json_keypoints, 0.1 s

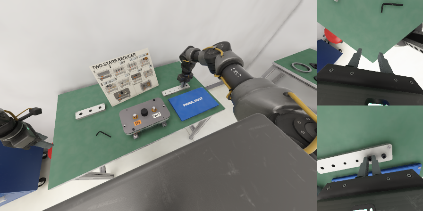R 630 -460 31, 0 -1 -100, 4 -100 1, 11. L 430 380 192, 0 -1 -100, -85 -53 0, 48. Base. Camera 116 -27 667, 53 -22 -82, -38 -92 0
{"right": {"points": [629.7, -459.6, 151.1, 629.5, -445.0, 31.0, 630.6, -475.7, 31.2]}, "left": {"points": [429.8, 380.7, 312.3, 401.0, 362.1, 192.4, 458.2, 397.9, 192.1]}, "base": [0.0, 0.0, 0.000]}

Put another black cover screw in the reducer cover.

{"right": {"points": [629.7, -459.6, 152.3, 629.8, -450.3, 32.3, 630.5, -470.3, 32.4]}, "left": {"points": [430.0, 380.6, 312.2, 401.1, 362.3, 192.3, 458.4, 398.0, 192.1]}}
